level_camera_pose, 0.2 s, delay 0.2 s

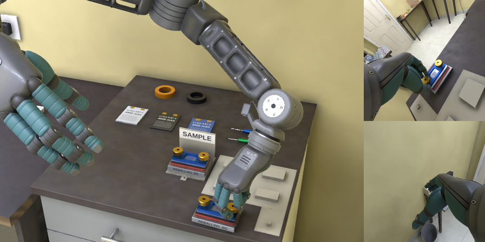R -112 304 485, 68 72 11, 25 -10 -96, 96, tips 15 -12 123, 21 106 124, 4 106 125, -13 107 122. L 103 702 796, 0 100 2, 74 -1 67, 26, tips 14 -26 125, 24 -67 125, 6 -68 126, -10 -42 60. Base. Camera 1547, 0 53 85, 100 1 0
R472576371568572511525490404096t500500500i500500500m500500500r500500500 L526676449500600502574499567026t500500500i500500500m500500500r500500500 B500500500

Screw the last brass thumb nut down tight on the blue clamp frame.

L525675449499600500510500599026r500501506
